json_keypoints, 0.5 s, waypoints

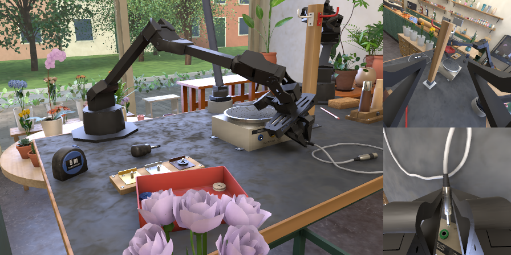R 497 -28 905, 2 48 -88, 9 -87 -48, 9. L 197 285 1213, 58 -79 -18, -75 -61 27, 66. Camera 1068 -596 1184, -88 38 -29, 41 91 -3
{"right": {"points": [494.5, -85.5, 1009.9, 495.3, -14.8, 911.8, 498.0, -40.4, 897.8]}, "left": {"points": [127.0, 380.7, 1235.3, 164.5, 259.3, 1225.0, 228.6, 311.5, 1201.4]}}

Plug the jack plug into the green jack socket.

{"right": {"points": [484.2, -77.2, 1013.4, 487.7, -10.2, 913.4, 489.8, -27.6, 903.8]}, "left": {"points": [127.3, 380.8, 1235.2, 165.2, 259.6, 1224.8, 229.3, 312.1, 1201.7]}}
